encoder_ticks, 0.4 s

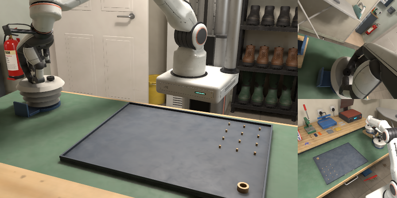R joints 16 41 66 -66 95 74, 668 -320 926, -2 1 -100, -35 -94 0, 15, tips 25 40 154, 25 90 157, 9 62 98, -14 58 89, -30 58 80. Torso joints 440. Base. Camera 1359 527 1263, -81 -46 -36, -50 87 0
2236,2514,2801,1295,3131,2890,15,25,40,154,25,90,157,9,62,98,-14,58,89,-30,58,80,440,0,0,2048

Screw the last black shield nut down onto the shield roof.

2236,2514,2801,1294,3131,2890,4,10,49,155,40,82,156,9,62,98,-14,58,88,-30,58,79,440,0,0,2048
